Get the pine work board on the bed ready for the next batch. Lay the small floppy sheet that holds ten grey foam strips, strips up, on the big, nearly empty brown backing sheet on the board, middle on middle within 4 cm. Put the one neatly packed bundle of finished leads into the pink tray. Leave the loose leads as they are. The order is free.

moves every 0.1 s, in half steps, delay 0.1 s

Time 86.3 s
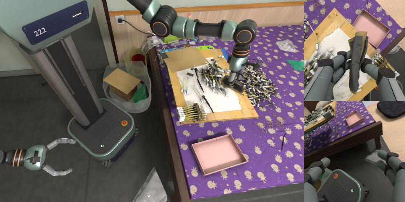C554 R422666299583552520497540408088t500444646i512550647m488550647e319586318 L596634372516597483428500430000t500510647i512494648m488492648e515586416

R548488513535518501500t500507500i500489500m500489500 L470502477501536501500
R548488513535518501500t500508500i500488500m500488500 L470502477501536501500
R550486512535518501500t500509500i500488500m500488500 L470504477500536500500
R548486510535516501500t500509500i500488500m500488500 L473502477500534500500
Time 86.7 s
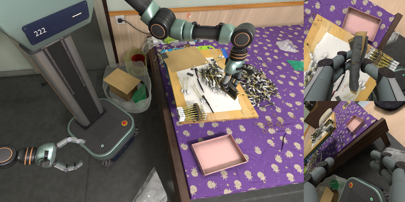C554 R432663301586547521486561422065t500453646i512536647m488536647e324594323 L590635367511597480413500451000t500510647i512494648m488492648e514587415

R550486512535516501500t500509500i500488500m500488500 L471502475501536501500
R547488512535514501500t500510500i500488500m500488500 L470502474501536501500
R547488512535514501500t500512500i500494500m500494500 L470502477501534501500
R547488512537514502500t500512500i500495500m500495500 L470502477503534500500
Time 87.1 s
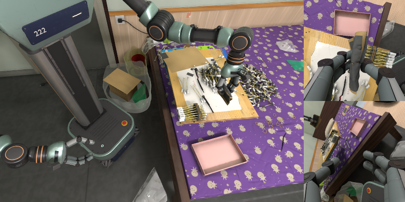C554 R443661303588542523478579442040t500466646i512523647m488523647e331602328 L584636361505598479403499474000t500510647i512494648m488492648e512588412

R547488512537514502500t500513500 L471502475501534499500
R548488510537514502500t500503499i500495499m500495499 L471502475500536500500
R550488512537514502500t500511496i500490497m500490497 L471502475501536501500
R550488512537512502500t500504499i500498499m500498499 L471502475503536500500
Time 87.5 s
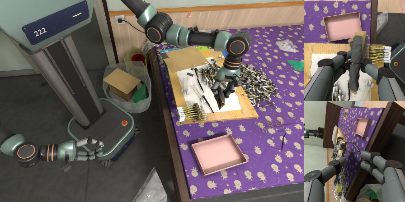C554 R453659306590537525472590468024t500476645i512517646m488517646e339608333 L578637356500598480400500499000t500510647i512494648m488493648e510588408

R547488512537512502500t500511497i500495498m500495498 L471502475503534500500
R547488512537512502500t500499502i500505502m500505502 L468502475500534500500
R547488512537510502500 L468502475501536499500
R550486512537510502500 L468504475501536499500
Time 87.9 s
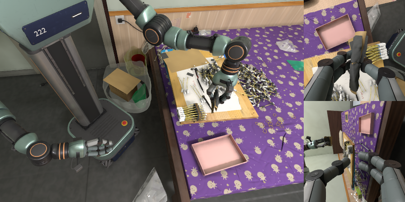C554 R463657308591531526469595495020t500481645i512518646m488518646e348613337 L572638351496598482403500524000t500510647i512494648m488493648e508589404

R550488512538510503500i500502500m500502500 L471502475503536500500
R548488510538510503500 L471502475503534500500
R547488512538508503500 L471502475501534499500
R547488512538508503500 L470502474500536500500
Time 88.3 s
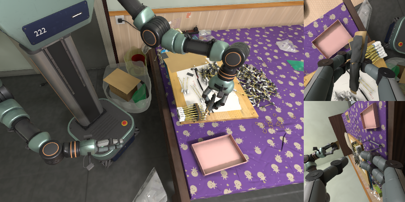C554 R472655310592526528468593520023t500479646i512520647m488520647e356616339 L567639346492599485411500545000t500510647i512494648m488493648e507588401

R547486512537508502500 L470502477500534500500
R547488512538508503500 L468502475501534499500
R550488512538506503500 L468502475501536499500
R548488510538506503500 L471502475501536499500
